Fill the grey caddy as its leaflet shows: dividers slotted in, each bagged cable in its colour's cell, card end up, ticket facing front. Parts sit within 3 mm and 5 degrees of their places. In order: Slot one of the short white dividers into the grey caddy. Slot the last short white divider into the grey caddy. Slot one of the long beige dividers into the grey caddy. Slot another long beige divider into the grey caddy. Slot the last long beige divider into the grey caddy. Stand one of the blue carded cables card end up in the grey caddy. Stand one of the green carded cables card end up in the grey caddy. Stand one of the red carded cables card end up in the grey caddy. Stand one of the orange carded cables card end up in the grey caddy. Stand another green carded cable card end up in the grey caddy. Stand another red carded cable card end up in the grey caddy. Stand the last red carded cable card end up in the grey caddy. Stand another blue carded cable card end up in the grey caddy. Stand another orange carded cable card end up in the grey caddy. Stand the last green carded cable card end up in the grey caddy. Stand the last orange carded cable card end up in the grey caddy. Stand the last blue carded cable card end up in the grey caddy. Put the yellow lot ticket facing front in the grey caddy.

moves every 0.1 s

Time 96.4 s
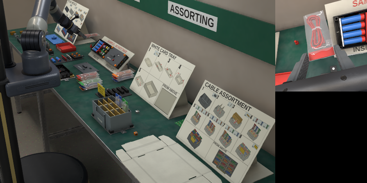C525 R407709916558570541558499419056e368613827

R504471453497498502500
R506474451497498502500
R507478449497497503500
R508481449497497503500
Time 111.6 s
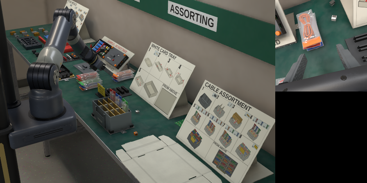C525 R459726794562570534548499412067e413625715

R501506518503500496500
R503502507
hold
hold
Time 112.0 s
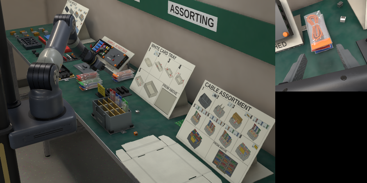C525 R459728799565567536548500412067e412631717

hold
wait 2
R500499498
R501499497
hold
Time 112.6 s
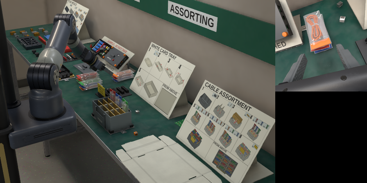C525 R460728799565567536548500412067e412630717

hold
hold
R505504503501497499500
R511510506501495499500
R514513507500495500500
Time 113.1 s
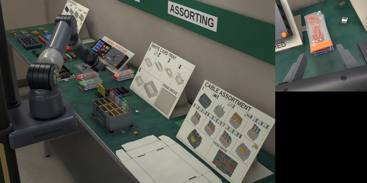C525 R462731800564567538552500414067e414632718

R513511507500497500500
R511510506500498500500
R510509506
R506505503
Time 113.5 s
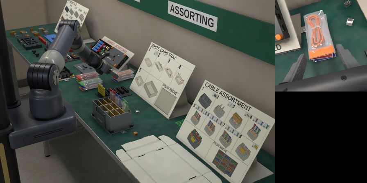C525 R467736804563567540554499416067e418639719

hold
hold
hold
R500499499501500500487
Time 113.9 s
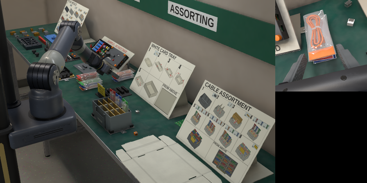C525 R468736804563567540555500416067e418639719

hold
R500499499500500500500
hold
hold
R499499498500500500497
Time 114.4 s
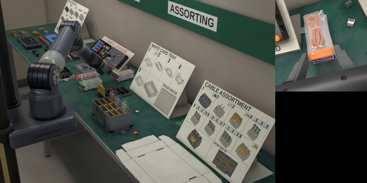C525 R468736804563567541555500416056e418639719

hold
hold
hold
R500489499499500502500
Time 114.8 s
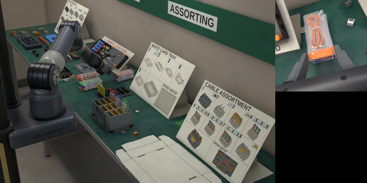C525 R468736804562567540555500416056e418639719

R499479497498501504500
R498474492496501508500
R496474486493501512500
R494472480492501515500
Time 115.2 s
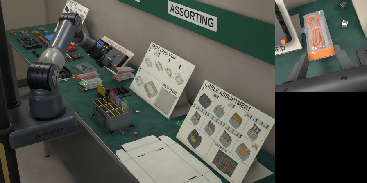C525 R466725800553578534553501415056e419629715

R492472474492501517500
R489471469493501518500
R488472466493501518500
R487471462493500518500
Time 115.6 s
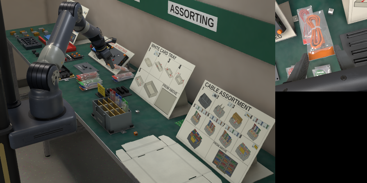C525 R462713787530592525551506414056e422613706

R487472458493500518500
R486471455493500518500
R485470453493500518500
R485472452493500517500
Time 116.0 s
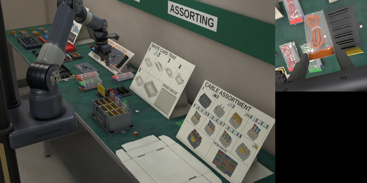C525 R456702770508598517550511414056e424599694

R486472450494500516500
R488473449494499516500
R489473448493499515500
R490474447492499514500
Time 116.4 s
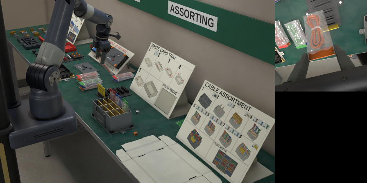C525 R450689747483598508547515413056e425588680

R492475448492499513500
R495477447492499513500
R497477446491499512500
R500478445490499512500
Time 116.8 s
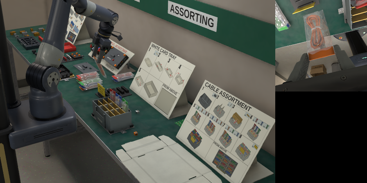C525 R447679724465594496546514412056e425582668

R503479445490499511500
R508481446490500511500
R513484446489500510500
R520489447489499510500
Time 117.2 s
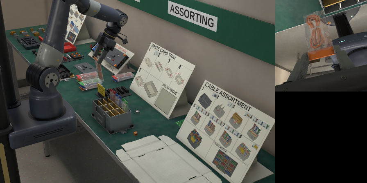C525 R451672701451586484545509411056e427579660

R526495451489499509500
R533505457490499508500
R535516465491499507500
R532529475492500505500
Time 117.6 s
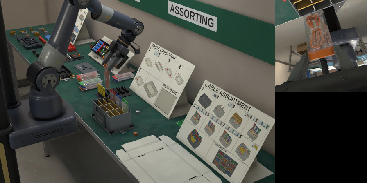C525 R465676685441576473545503411056e439584660

R525538484495500503500
R515536491497499501500
R506529496
R501516499499500499500
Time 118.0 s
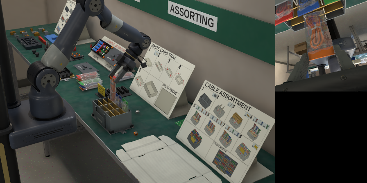C525 R470690682439574470545501411056e450593664

hold
hold
R500499498
R500500499
R501501501501500499500
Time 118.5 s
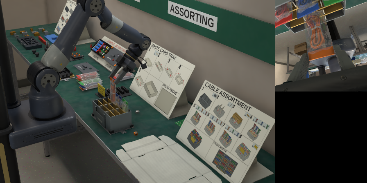C525 R471691682440574470545500411056e451593665

R502502502
R501504501500500499500
R500507500
R499512499
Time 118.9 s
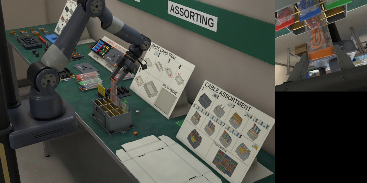C525 R471693683441575470545500411056e451594665

R499517499
R499523499
R500527499
R500527499
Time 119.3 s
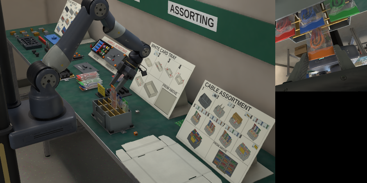C525 R471702683441575470545500411056e455599668

R499525499
R499520500
R499516500
R500511499
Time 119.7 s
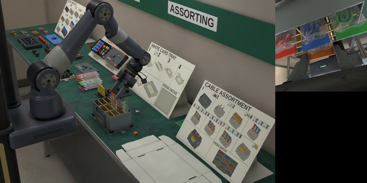C525 R471712683441575470545500411056e459604671

R500507499
R500503499
hold
hold
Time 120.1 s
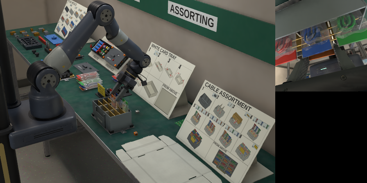C525 R471714683441575470545500411056e460605671

R499499499500500500503
hold
hold
hold
R500494499
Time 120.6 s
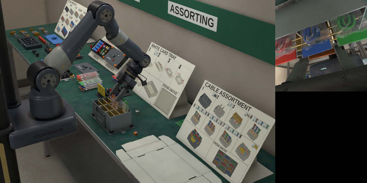C525 R471714683441575470545500411059e460605671

R500483499
R499477500501500499500
R498479500
R492485507502500496500
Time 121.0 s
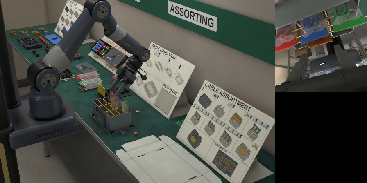C525 R471706683441576471545500411059e456600669

R484492519504500491500
R476497529505501487500
R471499535506501484500
R471500536506501483500
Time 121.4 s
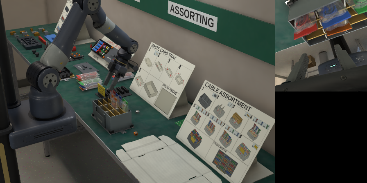C525 R462704695456587476544498410059e444592671

R472502535506501482500
R474504533506501482500
R476504532507500482500
R478505531507500482500
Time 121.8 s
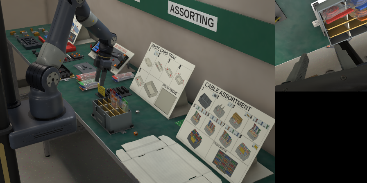C525 R451706711482597484542494410059e429586673

R478507530507500482500
R479509529507499482500
R479510529508499482500
R478511530509498483500
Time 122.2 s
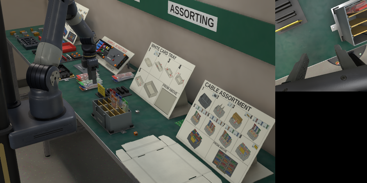C525 R441710724509599494541491409059e417585678

R477513531509498484500
R477513532510498484500
R476514533510497484500
R474514533511497484500
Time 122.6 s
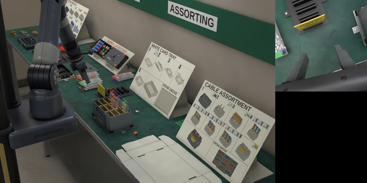C525 R431716739533594509543493410059e406590688

R474514534511498485500
R472515537512498485500
R471515539512498484500
R472513537511498485500
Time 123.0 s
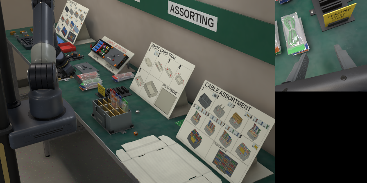C525 R418723756554581524545497411059e392601700

R474512535510498486500
R482510527508499489500
R494508516505500493500
R501505507
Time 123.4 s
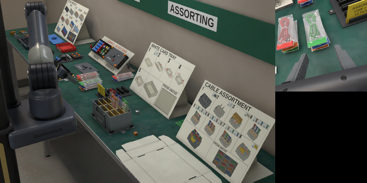C525 R410727768566568533546500411059e382614708

R502502502501499499500
hold
hold
hold
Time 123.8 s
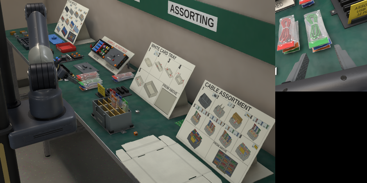C525 R411728769566567534546500411059e381615708

R505503503500500500508
R510507507
R512509508500499500500
R512509508
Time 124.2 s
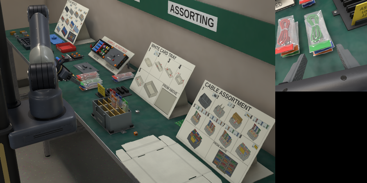C525 R414731771566567535547500412067e384618710

R511509507
R510509506
R510509505
R509508504
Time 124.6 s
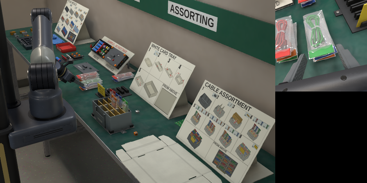C525 R419736775566567535547500412067e386622713

R505504502
hold
hold
R500499499500499500487
hold
